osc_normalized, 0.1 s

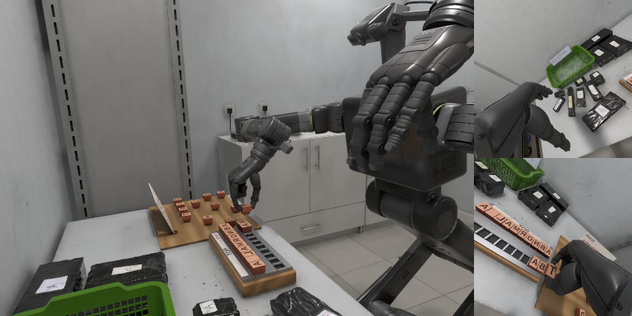R 488 -93 99, 0 0 -100, 100 -3 0, 12, tips 15 27 124, 16 65 125, 6 44 69, -9 40 61, -20 39 55. L 498 399 335, 0 0 -100, -100 0 0, 96, tips 15 12 123, 21 -106 124, 4 -106 125, -13 -107 122, -28 -104 102. Base. Camera 808 664 415, -36 -91 -21, -92 38 -5

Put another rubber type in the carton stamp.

[0.022, 0.087, -0.009, 0.000, 0.000, 0.000, 1.00, 0.000, 0.000, 0.000, 0.000, 0.000, 0.000, 0.000, 0.000, -0.007, 0.000, -0.001, -0.007, -0.003, 0.000, -0.009, -0.002, 0.002, 0.000, 0.000, 0.000, 0.000, -1.00, 0.000, 0.000, 0.000, 0.000, 0.000, 0.000, 0.000, 0.000, 0.000, 0.000, 0.000, 0.000, 0.000, 0.000, 0.000, 0.000, 0.000, 0.000]
